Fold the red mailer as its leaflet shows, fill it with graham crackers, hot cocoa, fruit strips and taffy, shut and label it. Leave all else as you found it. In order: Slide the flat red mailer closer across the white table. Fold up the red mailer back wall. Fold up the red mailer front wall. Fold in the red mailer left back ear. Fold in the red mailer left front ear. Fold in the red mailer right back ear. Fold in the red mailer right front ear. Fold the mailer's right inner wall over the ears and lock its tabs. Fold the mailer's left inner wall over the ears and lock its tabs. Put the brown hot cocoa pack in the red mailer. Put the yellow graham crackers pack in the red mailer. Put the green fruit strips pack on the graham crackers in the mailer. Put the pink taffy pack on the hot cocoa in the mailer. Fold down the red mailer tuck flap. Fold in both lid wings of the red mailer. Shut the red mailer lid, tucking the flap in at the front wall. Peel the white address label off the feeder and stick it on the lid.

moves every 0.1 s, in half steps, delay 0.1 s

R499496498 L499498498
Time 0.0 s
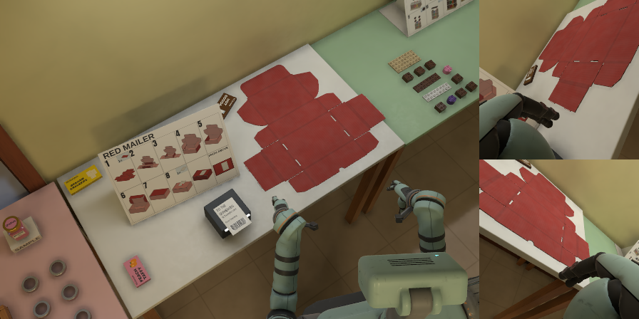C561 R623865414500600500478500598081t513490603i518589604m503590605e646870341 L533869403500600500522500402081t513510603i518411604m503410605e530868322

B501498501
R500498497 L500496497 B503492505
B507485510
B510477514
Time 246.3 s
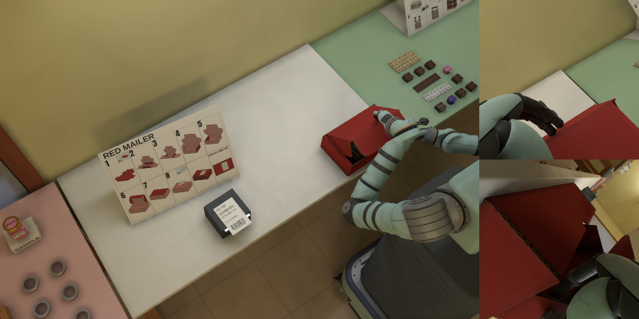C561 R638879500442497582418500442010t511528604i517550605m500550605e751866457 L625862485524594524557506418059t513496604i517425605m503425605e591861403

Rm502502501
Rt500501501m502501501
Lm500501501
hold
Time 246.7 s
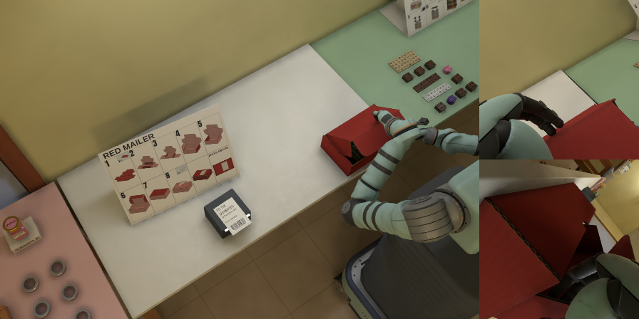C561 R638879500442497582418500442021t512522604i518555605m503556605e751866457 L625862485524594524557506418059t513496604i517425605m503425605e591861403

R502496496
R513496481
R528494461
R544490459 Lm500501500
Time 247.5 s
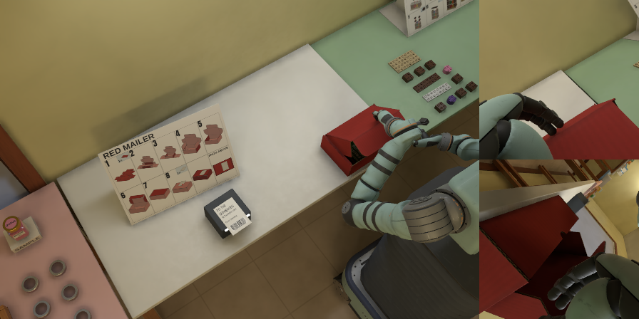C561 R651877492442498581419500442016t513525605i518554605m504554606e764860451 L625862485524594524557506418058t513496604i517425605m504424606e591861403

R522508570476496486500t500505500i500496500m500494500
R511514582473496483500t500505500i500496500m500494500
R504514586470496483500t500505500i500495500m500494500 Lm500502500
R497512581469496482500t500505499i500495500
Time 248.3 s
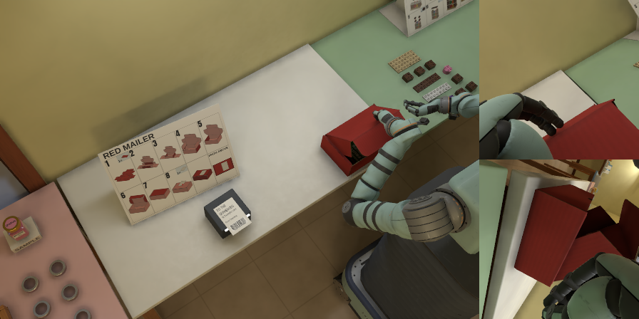C561 R654884524442542570421493439000t513535604i518545606m504542606e760832493 L626862485524594524557506418058t513496604i517425605m504425605e591861403

R432492534469494482500t502520491i499489494
R429492533468496480500t502510496i500494497m501497498
R429492533468496480500t501500500i501500500m501501500
R430490535469496479500
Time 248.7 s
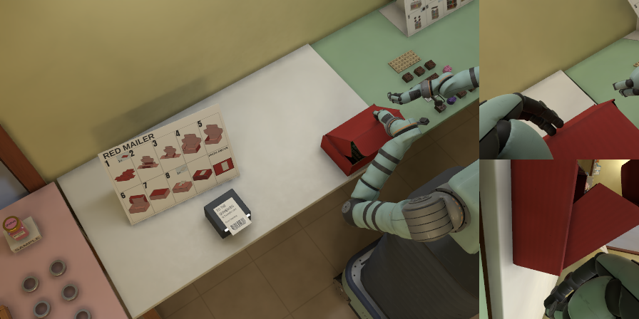C561 R639885532446564555423488438000t512539603i517544605m503540604e735811511 L626862485524594524557506418058t513496604i517425605m504425605e591862403

R430490535469496479500t500500499
R433492532471496480500t500501499
R435494525471496480500e372504471
R446502501471496480500e408528470
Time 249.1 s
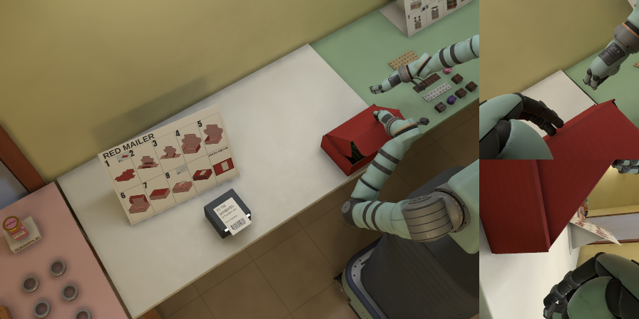C561 R625884540455582536423484438000t513537603i518545605m503541605e701796513 L625862485524594524557506418058t513496604i517425605m504425605e591862403

R464514473469496482500e437538474 Lm499502501
R484524443469498482500e466532484
R497530424469498482500i500498499e490524491
R503520441480498488500e497518497
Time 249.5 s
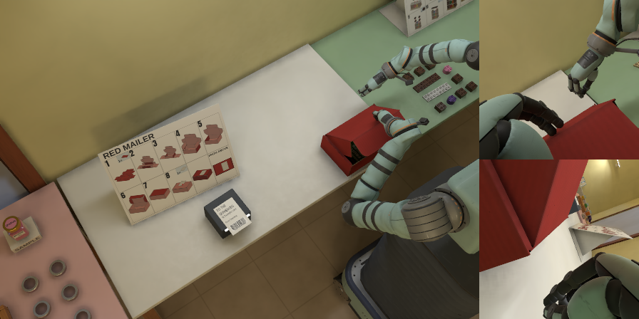C561 R616888535466593514423481439000t513537603i518545605m503541605e687802508 L625862485524594524557506418058t513496604i517425605m503425606e591862403

R502508475t500502500
R501498494
Lm500503499
hold
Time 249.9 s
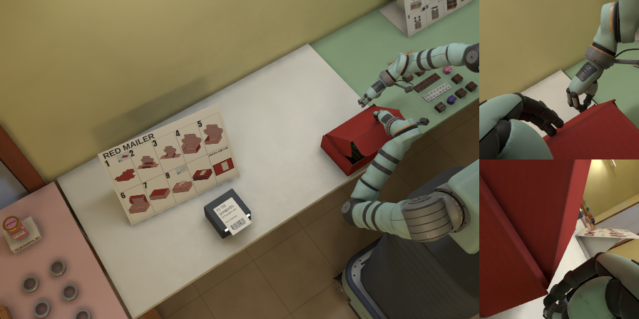C561 R617891527471596505422480440000t513537604i518545605m503541605e687804507 L625862485524594524557506418058t513496604i517425605m503425606e591862403

hold
Rt500502499i499498499
R502494496 Lm500502500
hold
R500496497
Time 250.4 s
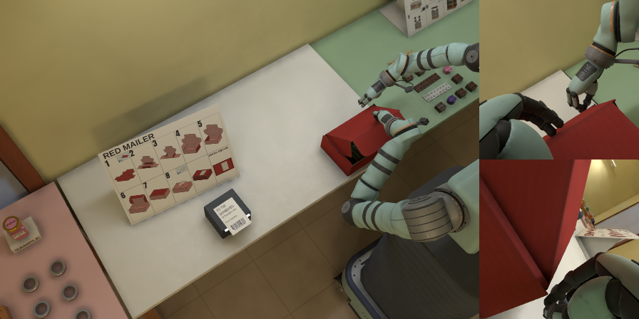C561 R617891527471596505422480440000t513537604i518545605m503541605e687803508 L625862485524594524557506418058t513496604i517425605m503426605e591862403

Rt500503500
hold
R501498494499500498500 L500498497503500500500
R500504484495500497500 L502500496505500503500
R501506479493500495500t500502499 L502502496507500505500
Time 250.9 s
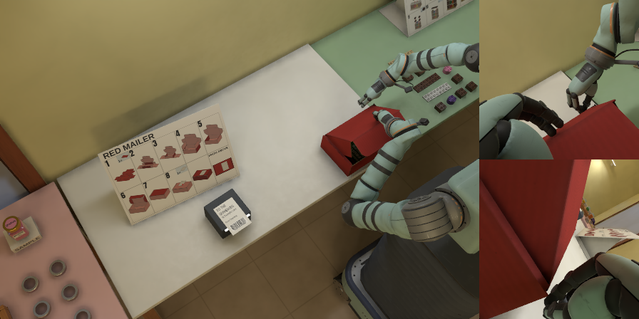C561 R617891527472596504422480440000t512537604i517546605m503542605e687803507 L625862485524594526557508418058t513496604i517425605m503426605e591862403

R500506482493500495500e497514497 L500504497511500507500
R500504484495500497500e502516499 L500506497513500510500
R502502490e502512499 L503508497515500511500m500501500
R501500494499500498500e502508499 L502508499517500512500
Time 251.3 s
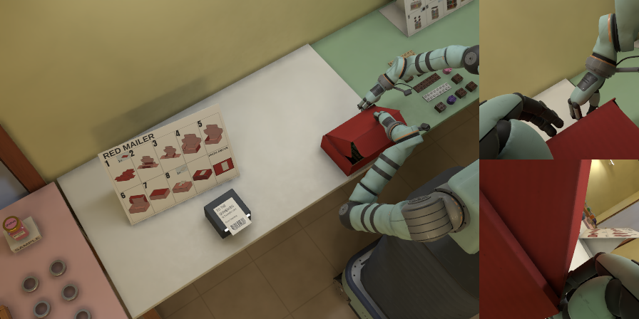C561 R616893523475597500422479441000t512537604i517545605m503542605e686805507 L625864485518593533557518420057t513496604i517425605m503427605e589862401

L498512501516500510500m501500500
L495516504512500508500m501499500
L494518508509500505500m500499500
L492522509505500503500t499500500
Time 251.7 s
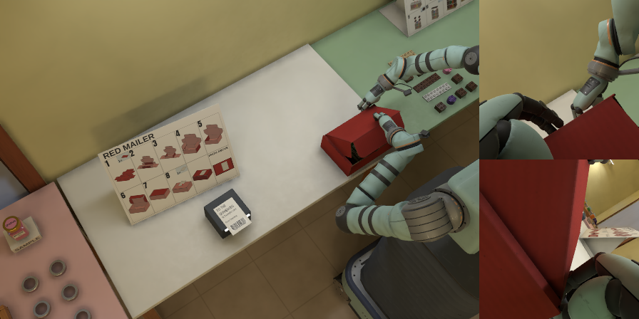C561 R616893523475597499422479442000t512537604i517545605m503542605e687806507 L625867486512590543555530422058t513496604i517425605m504426605e586861398

L491524510
L494524508504500502500e486490499
L495526504507500505500
L499526498509500508500t499498501
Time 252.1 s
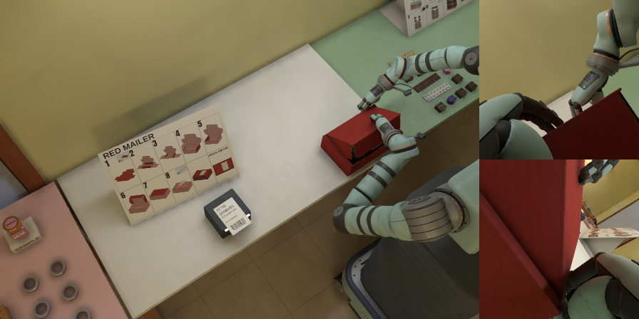C561 R616893523475597499422479442000t512537604i517545605m503542605e687806507 L623872489510589545554533423060t513498604i517425605m504425605e583860397

L503526495511500507500
L505524493
L504518492496500498500t500496500i500503500
L504512492491500495500t501492500i500506500m500504500
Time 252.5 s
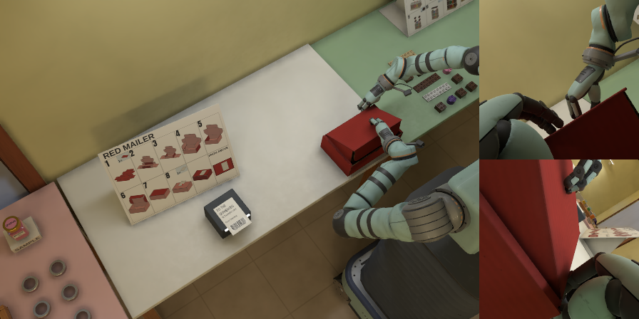C561 R616893523475597499422479442000t512537604i517545605m503542605e687806507 L624877488507587550553539425062t513499605i517425605m504423605e583861394

L503506495493500495500m499506500
hold
Li500502500m499507500
Lm499506500
L500500497496500498500t500497500i500501500m500504500
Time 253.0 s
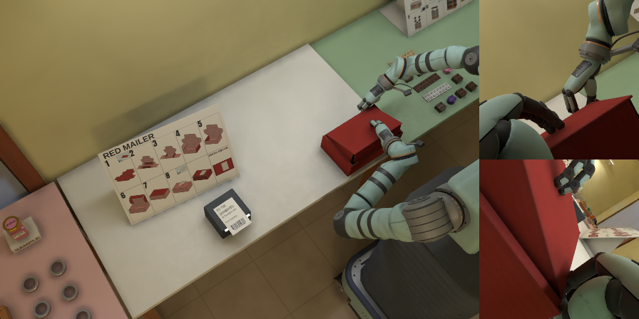C561 R616893523475597499422479442000t512537604i517545605m503542605e687806507 L624879487509588546554535423059t513497605i517428605m504422605e583861394

L501502494483498496500t500499500i500501500m500501500
L502504490475496495500t500501500i500499500m500499500
L501506489476496496500t500501500i500499500m499500500e513502513
L501510489483498498500t499500500i499500500
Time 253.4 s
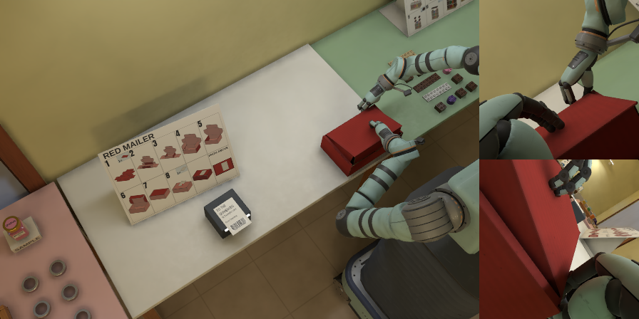C561 R616893523475597499422479442000t512537604i517545605m503542605e687806507 L624880486510593536555524420061t513497605i518427605m505420605e586862395

L502516490t500499500i500501500
L504520492496500498500m499504500
L502522493496498498500
L502520496496498498500m499506501
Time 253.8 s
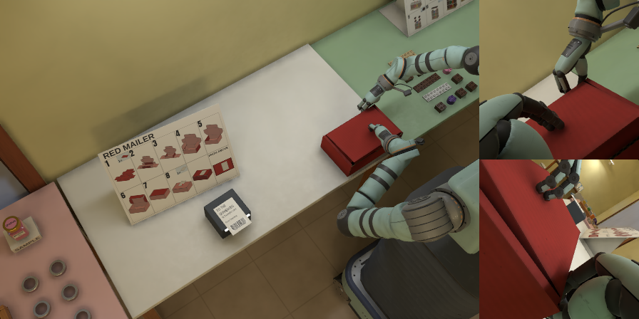C561 R616893523475597499422479441000t512537604i517545605m503542605e687806507 L625883484511595530556519419061t513497605i518428605m505418604e587863395

L502510496
L502502496499500498500m499506501
Lm499506500
hold
Lm499507500
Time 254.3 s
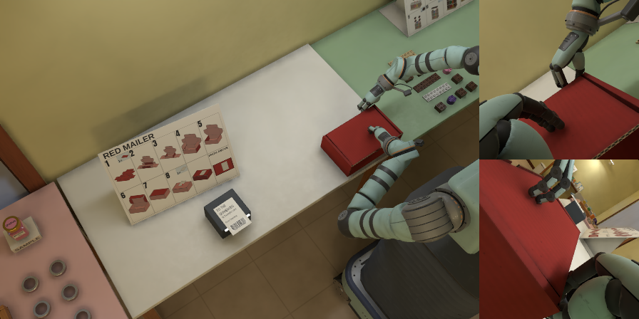C561 R616893523475597499422480441000t512537604i517545605m503542605e687806507 L625885484511595529556518419060t513497605i518428605m504420605e587863395

Lm499507500
R503486500 L499492496
R505462506e516480510 L495472494m499507500
R506452508e522476513 L493460495i500499500m500502500e507506499
R505470506 L497474497i500496500m500499500e547528482
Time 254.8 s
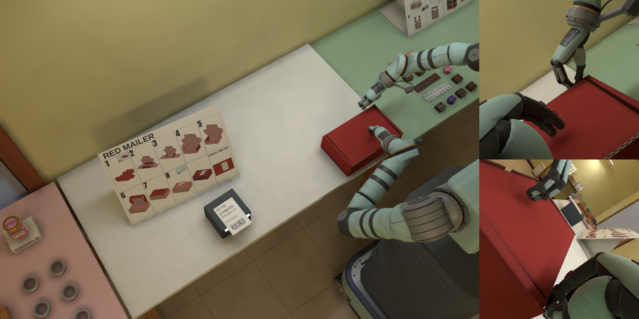C561 R617888524475597500421480442000t512537604i517545605m503542605e688803508 L624882483511595529556518419057t513497605i518428605m503427605e587863395

L500490497m500498500e584544466
Li500498500e603542464
Le611534467
R500496497 L499498498t500498500i500503500m500502500e609522474
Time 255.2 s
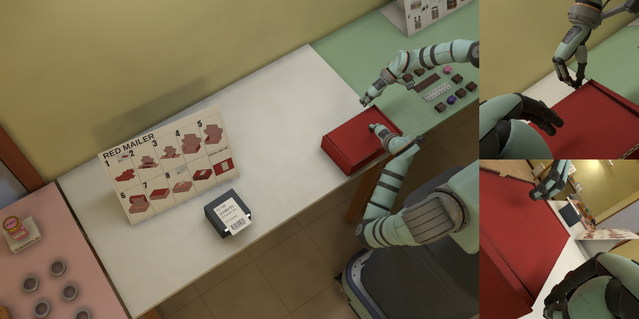C561 R617886525475597499422480441000t512537604i517545605m503542605e690801509 L624880483512595528556517419059t513496605i518424605m503425605e603871389

R506474498500500503500 L483488488504498505500t500493500i500508500m500508500e547510479
R512450498501498507500 L460474476508498509500t500488500i500513500m500512500e466500478
R524444482499498514500 L435472463512496514500t500489500i500512500m500512500e417494465
R536448459497496521500 L418480454513496515500t500498500i500502500m500500501e413490445
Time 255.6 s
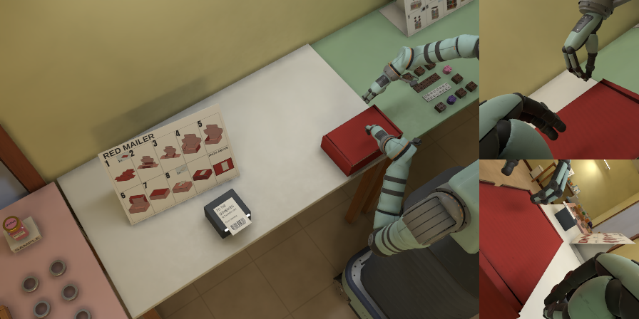C561 R619880524471596499423477441000t512537604i517545605m503542605e693797510 L618877480507594532556523420041t513488605i518435605m504434605e612873383

R550462435495494528500 L410484448514496517500t500494499i500504500m500501500e424486431
R558474423494494531500 L408484446514496517500t500498500i500502500m500503500e429480424
R542484444497496521500 L408486449515496518500t500499500i500501500m500502500e433472420
R518494477 L407488450515494518500t500496500i500503500m500502500e441466419
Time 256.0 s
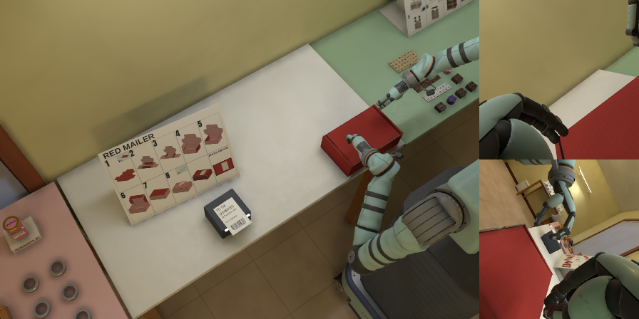C561 R629873511453588496431461439000t512537604i517545605m503542605e714793514 L597873469495591542555538425032t513483604i518439605m504438605e594870369

L406490446514494517500t500499500i500501500m500501500e448460416
L409494441514496517500t500497500i500502500e458454412
L415498435514496517500t499500500i500499500m500501500e474452407
L421504428516494516500e492452406
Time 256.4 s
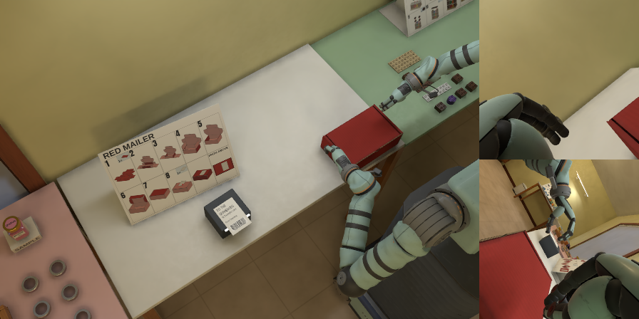C561 R629873510452588495432460439000t512537604i517545605m503542605e717794515 L577872458482584551551552432029t513481604i518441605m504439605e583861350

L426508424514494517500t500501500
L426510424514496517500
L425512422514496517500
L425512422514494517500e562494443
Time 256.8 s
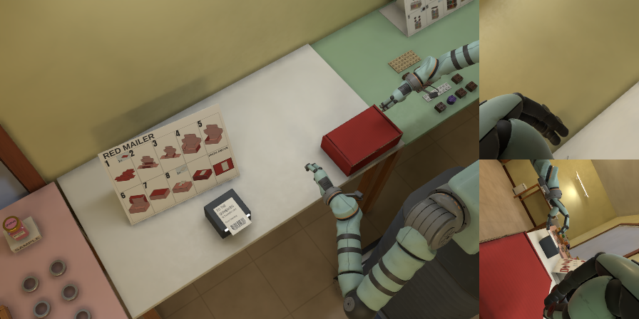C561 R630872510452588495432459439000t512537604i517545605m503542605e717794515 L559873442471575559546565440030t513482604i518439605m504439605e583851330

L425512422514494517500
L424514425513494515500
L425520422512494514500
L426524421510494512500
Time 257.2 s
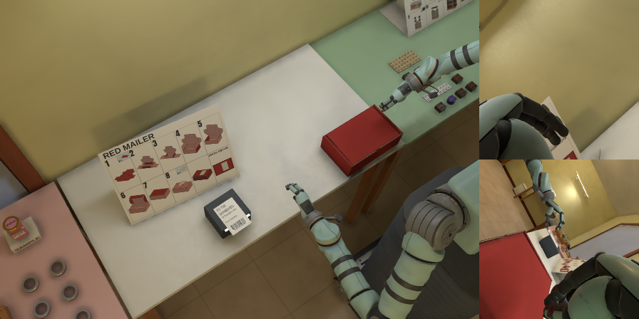C561 R630873510452588495432460439000t512537604i517545605m503542605e717794515 L542876426461565565539576448030t513482604i518439605m504439605e600853321

L429526421509496511500
L430526425510496509500
L429524427512496511500
L427522425512496511500
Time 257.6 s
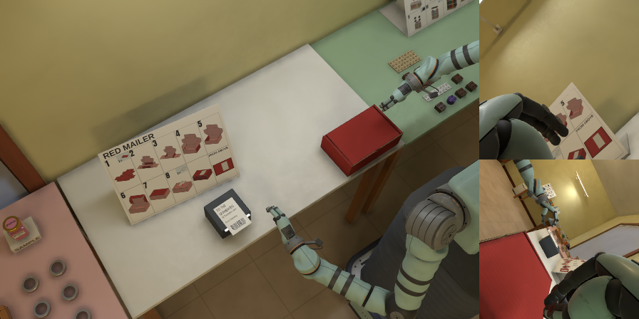C561 R630873510452588495432459439000t512537604i517545605m503542605e717794515 L526882409455557569534582454030t513482604i518439605m504439605e615865332

L427520425510496512500
R502496499 L429520427509496511500
L452512452506496508500
L482502481
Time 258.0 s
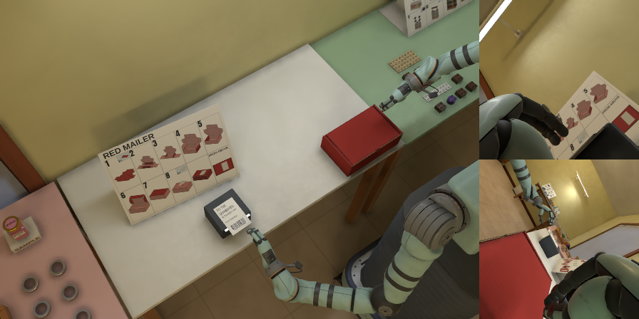C561 R629872510452588495432460439000t512537604i517545605m503542605e717794515 L510887393449547572528588462030t513482604i518439605m504439605e606867338

hold
hold
hold
hold
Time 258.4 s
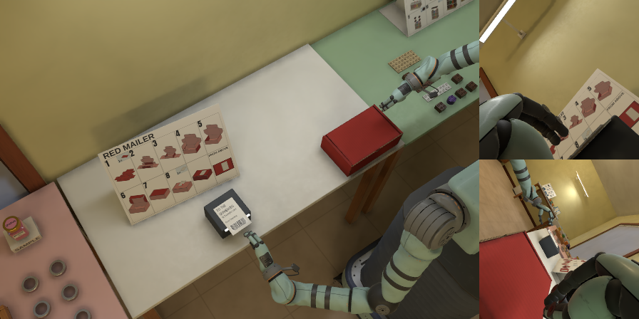C561 R630872510452588495432460439000t512537604i517545605m503542605e717794515 L509887392448547571528588462030t513482604i518439605m504439605e604866339

L501496502
hold
L503496500
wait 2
L490496516
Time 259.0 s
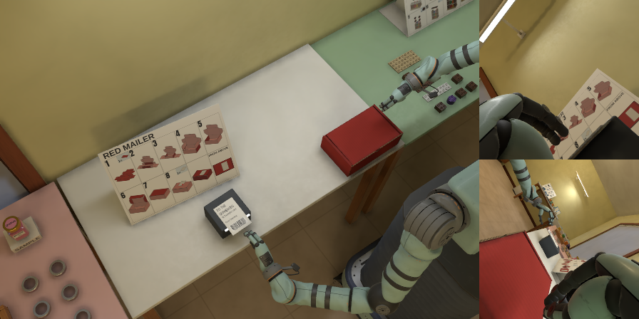C561 R629872510452588495432460439000t512537604i517545605m503542605e717794515 L509887392448547571528588462030t513482604i518439605m504439605e604866339

L477496532t500497500i500502500m500503500
L475498536t500495500i500505500m500505500
L480498529m500505500
L484496524t500496500i500505500m500505500
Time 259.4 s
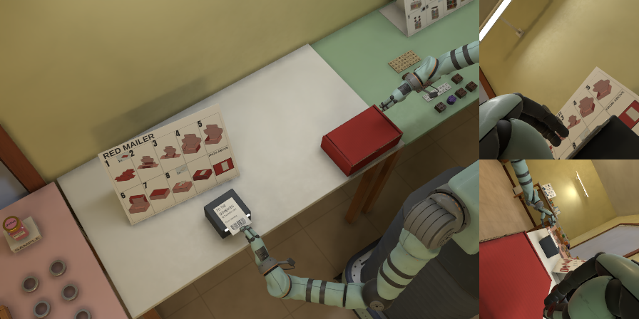C561 R629872510452588495432460439000t512537604i517545605m503542605e717794515 L505887398448547572528588462026t513480604i518441605m504442605e600867343

L487496519t500496500i500505500m500505500
L495496509t500496500i500505500m500505500
Lt500496500i500505500m500505500
Lt500496500i500505500m500505500
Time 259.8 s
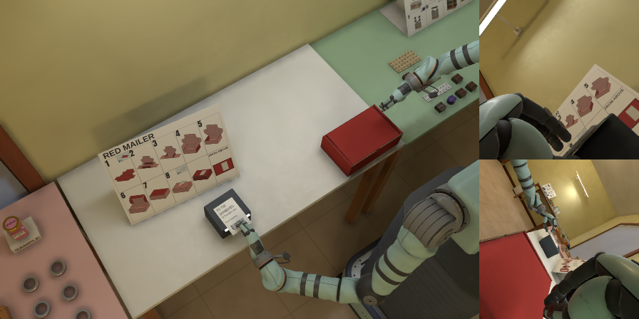C561 R629872510452588495432460439000t512537604i517545605m503542605e717794515 L502887402448547571528588462014t513475604i518448605m504448605e597867345

Lt500496500i500505500m500505500
Lt500496500i500505500m500505500
Lt500496500i500506500m500505500
Lt500495500m500504500
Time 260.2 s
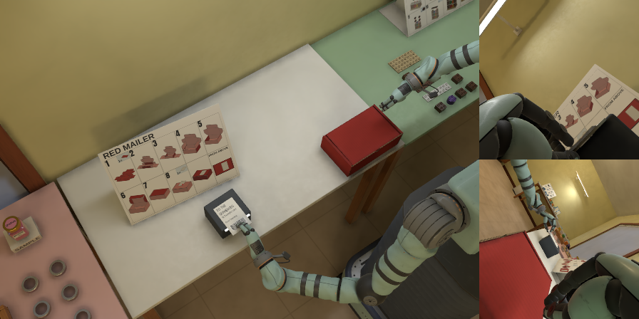C561 R629872510452588495432460439000t512537604i517545605m503542605e717794515 L502887402448547571528588462004t513470605i518453606m504454605e597867345

Lt500495500m500501500
Lt500497499i500503499m500502499
Lt500493498i499506498m500504498
Lt501488495i499510496m500506497
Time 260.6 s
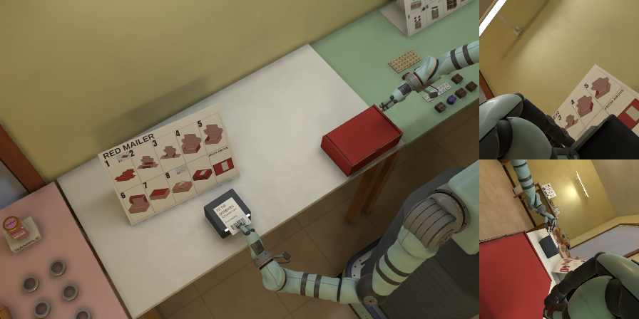C561 R630872510452588495432460439000t512537604i517545605m503542605e717794515 L502887402448547571528588462001t513469605i518456606m504455606e597867345

Lt501485494i499511495
Lm501506497
Li499510496
Lt501488496m501507497
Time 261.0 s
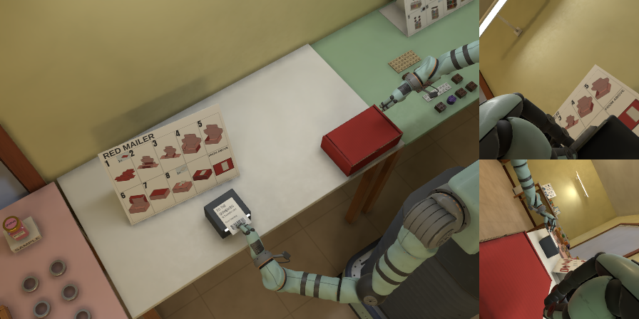C561 R630872510452588495432460439000t512537604i517545605m503542605e717794515 L502886402448547571527589462000t513467604i518457605m503456606e597867345

L502498499e493492485
Le483480464
Le477472457
Le474470459
